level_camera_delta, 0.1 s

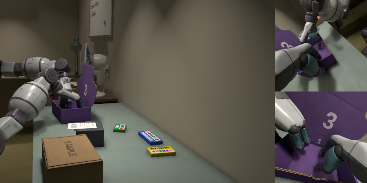R -351 392 1376, -1 99 14, 94 -4 33, 31, tips 22 32 152, 30 81 153, 6 86 154. L -427 375 1501, -1 100 0, -49 0 87, 29, tips 21 -47 154, 29 -97 155, 6 -97 155. Base. Camera 416, 1 18 98, 100 -4 0

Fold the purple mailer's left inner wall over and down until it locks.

R500515500500500501485t500506499i500500500m500498500 L502498501500500500496t501495498i500504499m500503499 B500500500
